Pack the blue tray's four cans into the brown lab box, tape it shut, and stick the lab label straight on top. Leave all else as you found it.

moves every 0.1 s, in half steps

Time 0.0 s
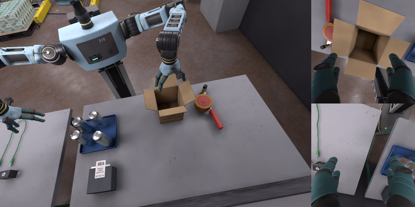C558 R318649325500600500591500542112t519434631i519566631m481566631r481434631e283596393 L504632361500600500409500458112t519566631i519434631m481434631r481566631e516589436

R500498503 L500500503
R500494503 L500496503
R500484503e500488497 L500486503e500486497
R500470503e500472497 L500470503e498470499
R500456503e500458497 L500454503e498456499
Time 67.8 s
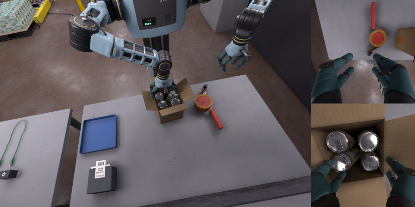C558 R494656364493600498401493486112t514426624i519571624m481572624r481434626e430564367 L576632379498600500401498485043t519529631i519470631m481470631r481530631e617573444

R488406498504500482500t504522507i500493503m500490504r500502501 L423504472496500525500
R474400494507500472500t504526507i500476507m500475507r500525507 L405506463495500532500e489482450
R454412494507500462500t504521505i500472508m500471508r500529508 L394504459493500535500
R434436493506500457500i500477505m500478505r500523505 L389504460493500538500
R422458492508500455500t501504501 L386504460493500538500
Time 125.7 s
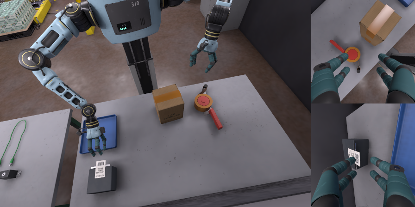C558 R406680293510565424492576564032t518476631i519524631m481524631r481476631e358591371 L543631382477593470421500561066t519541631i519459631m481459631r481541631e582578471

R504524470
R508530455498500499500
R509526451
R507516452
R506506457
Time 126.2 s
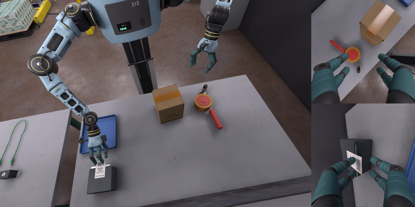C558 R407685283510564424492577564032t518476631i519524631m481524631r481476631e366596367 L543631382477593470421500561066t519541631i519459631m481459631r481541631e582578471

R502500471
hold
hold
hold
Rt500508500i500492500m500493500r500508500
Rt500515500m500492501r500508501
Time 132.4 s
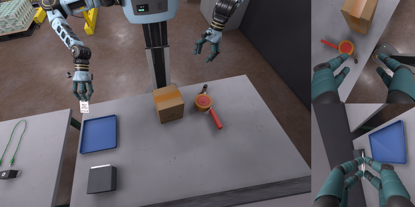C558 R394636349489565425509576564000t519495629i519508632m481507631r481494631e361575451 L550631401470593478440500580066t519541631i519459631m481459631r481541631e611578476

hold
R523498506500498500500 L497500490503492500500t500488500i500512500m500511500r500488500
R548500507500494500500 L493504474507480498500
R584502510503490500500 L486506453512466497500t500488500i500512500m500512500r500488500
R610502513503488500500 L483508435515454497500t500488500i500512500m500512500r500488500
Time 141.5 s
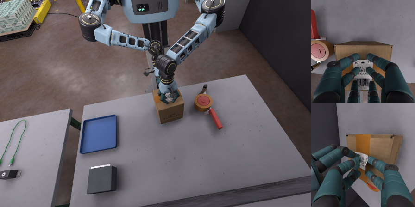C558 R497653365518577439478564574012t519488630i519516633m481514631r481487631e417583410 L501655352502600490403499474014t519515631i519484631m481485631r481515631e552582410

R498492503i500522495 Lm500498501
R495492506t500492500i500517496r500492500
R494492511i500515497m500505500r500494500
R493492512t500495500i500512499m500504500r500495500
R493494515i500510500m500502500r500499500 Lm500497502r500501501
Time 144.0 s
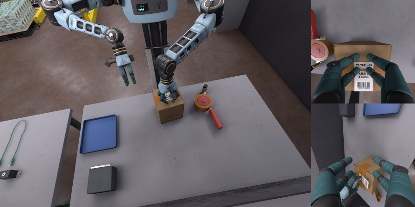C558 R453634369518577439478564573047t519469631i519531631m481532631r481468631e375571431 L501655352502600490403500474014t519515631i519484631m481485631r481515631e552583410

Re499492502 Lr500504501
hold
hold
Lr500505501
hold
Lm500492502r500505502
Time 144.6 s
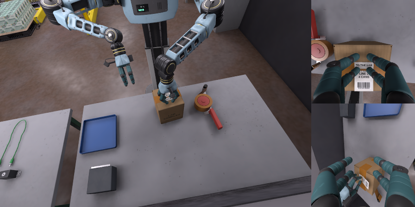C558 R452634368518577438478564573047t519469631i519531631m481532631r481468631e375570431 L501655352502600490403500474014t519515631i519484631m481485631r481516631e552583410

hold
R506500499
R507500501 Lr500504502
hold
hold
hold
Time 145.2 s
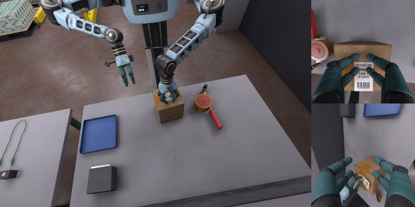C558 R453634368518577438478564573047t519469631i519531631m481532631r481468631e375570430 L501655352502600490403499474014t519515631i519484631m481484631r481516631e552583410

L503494502m500494503
L503482505
L500478513504506501500
L497482526512512502500m500502499r500499499
L497492533515516504500m500505498r500497499
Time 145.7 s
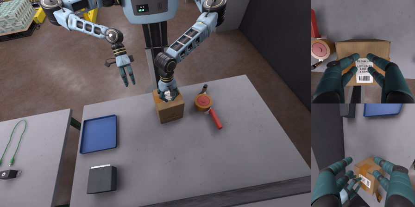C558 R453634368518577439478564574047t519469631i519531631m481532631r481468631e375570430 L501653353501600493403500477014t519515631i519484631m481478634r481519633e554581410

L495498532515514504500m500506498
L498508522510510503500r500498499
L500516513
L501520506
L500520503
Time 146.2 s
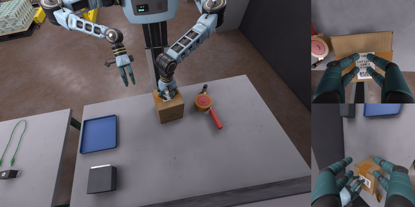C558 R453634368518577439478564574047t519469631i519531631m481532631r481468631e375570430 L500655358499600500401499484014t519515631i519484631m481484632r481516631e554583410

hold
L503504502
L503490502
L499478502
L487478500
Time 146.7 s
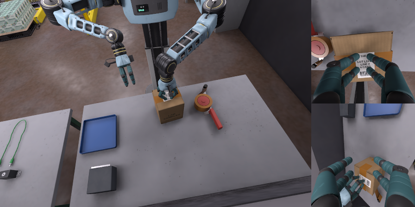C558 R453634368518577439478564574047t519469631i519531631m481532631r481468631e375570430 L500654357499600500401499484014t519515631i519484631m481484631r481516631e554583410

L476488499
L477502500
L486510502
L496516502
L502518501
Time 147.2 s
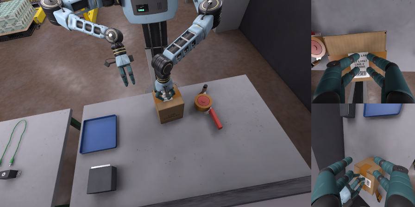C558 R453634368518577438478564574047t519469631i519531631m481532631r481468631e375570430 L496655357499600500401499484014t519515631i519484631m481484631r481516631e550583410

L503514502
L503504502
L502490504
L501478506
L499478524
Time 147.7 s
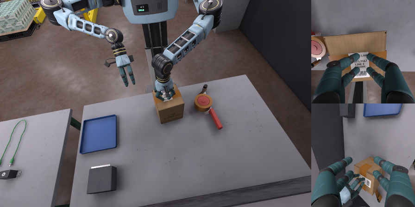C558 R453634368518577439478564574047t519469631i519531631m481532631r481468631e375570430 L496654357499600500401499484014t519515631i519485631m481484631r481516631e550583410

L495488545
L495500542
L497510526
L500516510
L502520504
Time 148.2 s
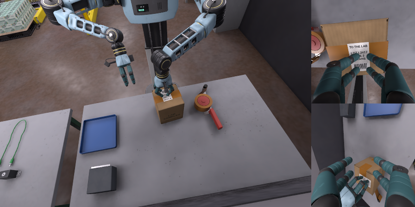C558 R453634368518577438478564573047t519469631i519531631m481532631r481468631e375570430 L495655363499600500401499484014t519515631i519485631m481484631r481516631e554583410

L502514501
L502504501
L502490501
L503478502500500500500
L516478505
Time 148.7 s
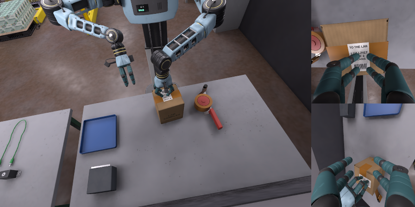C558 R453634368518577439478564574047t519469631i519531631m481532631r481468631e375570430 L495654363500600500401500484014t519515631i519485631m481484631r481516631e554583410

L528488507
L527502508
L516510505
L505516504
L502518501
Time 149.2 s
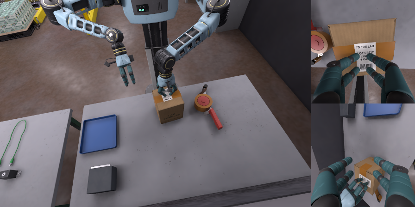C558 R453634368518577438478564574047t519469631i519531631m481532631r481468631e375570430 L499655363500600500401500484014t519515631i519484631m481484631r481516631e557583411

L500514503
hold
hold
hold
L500484503m500500499e498486499
L502460504
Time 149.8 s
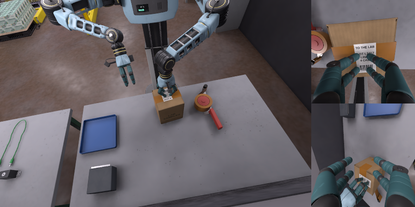C558 R453634368518577439478564574047t519469631i519531631m481532631r481468631e375570430 L499656364500600500401500484014t519515631i519484631m481484631r481516631e557583411

L506426505
L517404511
L541402525
L567416538m500500501
L591440549
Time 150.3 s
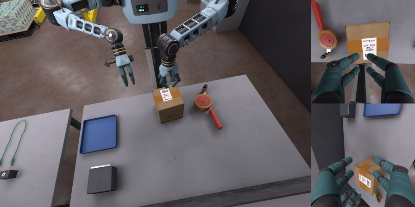C558 R453634368518577438478564573047t519469631i519531631m481532631r481468631e375570430 L504638367499600499401499484015t519515631i519484631m481484631r481516631e566573413

L605460555
L612472558
L612478561
L609480559
L600480557
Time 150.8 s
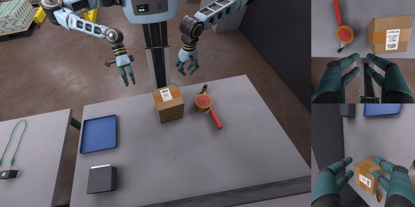C558 R453634368518577439478564574047t519469631i519531631m481532631r481468631e375570430 L527631378499600499401499484015t519515631i519484631m481484631r481516631e588571427

L582484547
L561488536
L535494520
hold
hold
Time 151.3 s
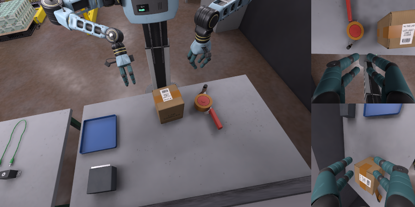C558 R453634368518577438478564574047t519469631i519531631m481532631r481468631e375570430 L540629385499600499401499484015t519515631i519484631m481484631r481516631e597571436

hold
L500498503
hold
hold
hold
L502500501
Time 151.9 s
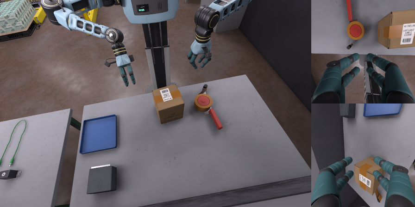C558 R453634368518577438478564574047t519469631i519531631m481532631r481468631e375570430 L540629385500600500401499484015t519515631i519484631m481484631r481516631e597571437

hold
hold
hold
R490490503t500494500i500506500m500506500r500494500 L508488509t500506500i500494500m500494500r500505500
R480480502t500483500i500517500m500516500r500483500 L517480514t500518500i500483500m500482500r500517500
R472472500i500516500m500516500r500484500 L525472517t500524500i500476500m500476500r500524500
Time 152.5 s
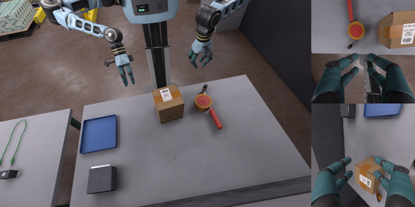C558 R452633368518577438478564573057t519463631i519536631m481536631r481464631e374569432 L541628385499600500401499484025t519521631i519480631m481480632r481520631e598571438

R469470504t500489500 L526470518
R468468502 L526468518
R468470502 L526468518
R469470501 L526470516
R473474502 L523474513t500501500
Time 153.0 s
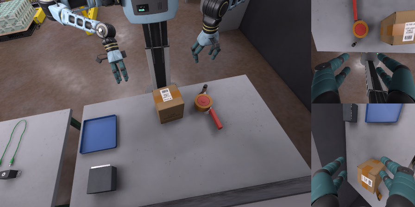C558 R445626368518577438478564573079t519452631i519548631m481548631r481452631e369568438 L547621389499600499401499484063t519540631i519460631m481460632r481540631e601570444

R483482502 L515482510
hold
hold
R499498502
hold
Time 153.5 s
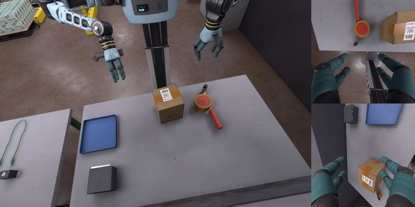C558 R443624368518577439478564574079t519452631i519548631m481548631r481452631e368567440 L549619390499600500401499484064t519540631i519460631m481460631r481540631e602570445

hold
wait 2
R498498503
R496498505
hold
hold
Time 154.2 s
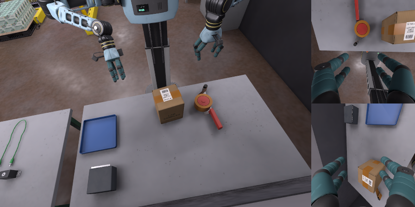C558 R442624368518577438478564574079t519452631i519548631m481548631r481452631e368567440 L549619390500600500401500484064t519540631i519460631m481460631r481540631e602570445

hold
hold
hold
hold
hold
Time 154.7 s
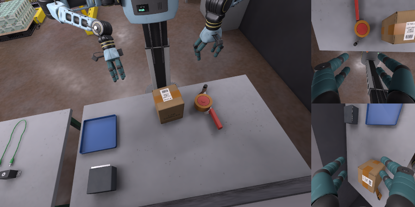C558 R442624368518577438478564574079t519452631i519548631m481548631r481452631e368567440 L549619390500600500401500484064t519540631i519460631m481460631r481540631e602570445

hold
hold
hold
hold
hold
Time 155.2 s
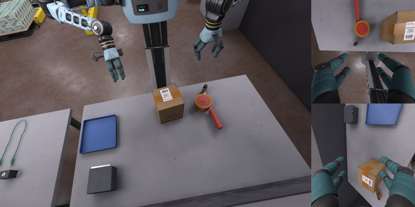C558 R442624368518577438478564574079t519452631i519548631m481548631r481452631e368567440 L549619390500600500401500484064t519540631i519460631m481460631r481540631e602570445

done
